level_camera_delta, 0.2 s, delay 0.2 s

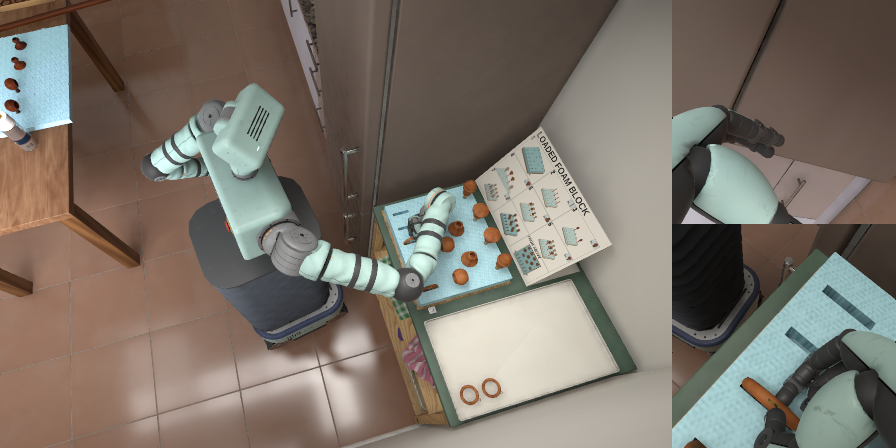R 213 1313 545, -7 78 -62, -32 57 76, 0, tips 15 29 90, 16 46 92, 6 37 56. L -375 1524 966, 3 94 33, -92 16 -35, 81, tips 13 10 103, 18 -89 104, 3 -90 105. Base. Camera 2216, -3 91 42, 100 3 0

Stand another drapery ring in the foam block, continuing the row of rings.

R500502499498501503501t499503498i501498499m500500501 L500500500 B500500500
